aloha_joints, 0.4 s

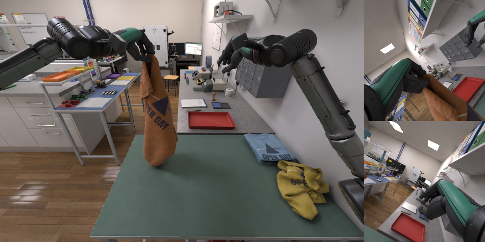R joints 61 32 -26 104 34 -63 32, 624 -141 1355, 63 30 -72, 74 6 67, 20, tips 13 27 124, 24 62 128, 3 62 126, -12 63 122, -29 66 111. L joints 91 51 -66 99 61 -37 29, 617 108 1374, 62 -35 -71, -61 36 -71, 0, tips 17 -46 121, 20 -60 126, 4 -57 125, -12 -53 121, -28 -55 109. Torso joints 370. Base. Head 0 30. Camera 101 0 1451, 85 0 -52, 0 -100 0
[1.586, 0.892, -1.145, 1.730, 1.071, -0.641, 0.508, 0.00, 0.017, -0.046, 0.121, 0.020, -0.060, 0.126, 0.004, -0.057, 0.125, -0.012, -0.053, 0.121, -0.028, -0.055, 0.109, 1.060, 0.565, -0.453, 1.809, 0.589, -1.098, 0.566, 0.21, 0.013, 0.027, 0.124, 0.024, 0.062, 0.128, 0.003, 0.062, 0.126, -0.012, 0.063, 0.122, -0.029, 0.066, 0.111, 0.370, 0.000, 0.000, 0.000, 0.000, 0.525]

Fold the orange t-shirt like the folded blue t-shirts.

[1.594, 0.910, -1.132, 1.723, 1.301, -0.600, 0.290, 0.00, 0.018, -0.061, 0.114, 0.021, -0.045, 0.120, 0.005, -0.052, 0.122, -0.012, -0.053, 0.121, -0.028, -0.055, 0.109, 0.951, 0.547, -0.357, 1.843, 0.652, -1.098, 0.712, 0.44, 0.014, 0.018, 0.124, 0.022, 0.076, 0.126, 0.004, 0.074, 0.126, -0.012, 0.075, 0.122, -0.028, 0.077, 0.109, 0.370, 0.000, 0.000, 0.000, 0.000, 0.525]
